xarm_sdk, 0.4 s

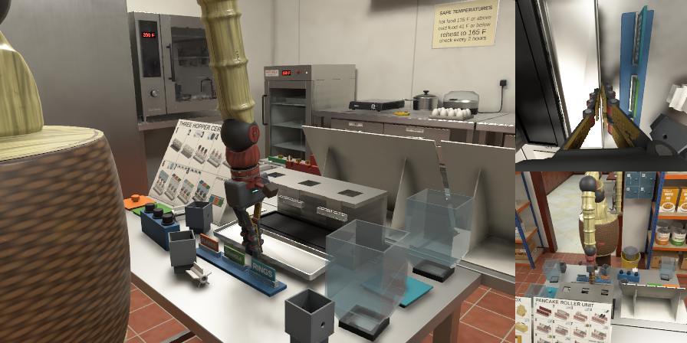R 518 -116 32, 12 -4 -99, -96 26 -13, 3. Base. Camera -208 -598 435, 81 53 -24, 54 -84 -2
arm.set_servo_cartesian([518.2, -116.0, 32.5, -172.7, -0.1, -105.0])
arm.set_gripper_position(16)
base.move(0.0, 0.0, 0.0)

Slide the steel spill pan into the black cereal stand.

arm.set_servo_cartesian([522.2, -116.3, 32.7, -172.2, 0.1, -105.1])
arm.set_gripper_position(2)
base.move(0.0, -0.1, 0.0)
